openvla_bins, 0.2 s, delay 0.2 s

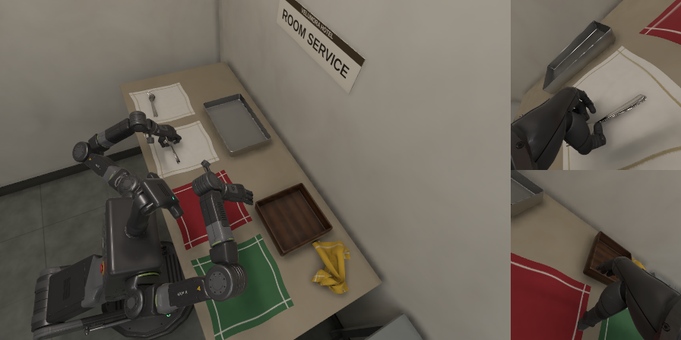R -84 122 1046, -8 56 82, 94 -22 25, 96, tips 15 -12 123, 21 106 124, 4 106 125, -13 107 122, -28 104 102. L -425 -127 1314, -8 56 83, -88 34 -32, 11, tips 18 -28 107, 18 -65 108, 6 -44 73, -10 -40 65, -21 -39 57. Base. Camera 1875, 8 -56 -82

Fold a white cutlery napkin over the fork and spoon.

128 128 128 128 128 128 255 128 128 128 128 128 128 128 128 128 128 128 128 128 128 128 128 128 127 128 128 128 29 128 128 128 128 128 128 128 128 128 128 128 128 128 128 128 128 128 128
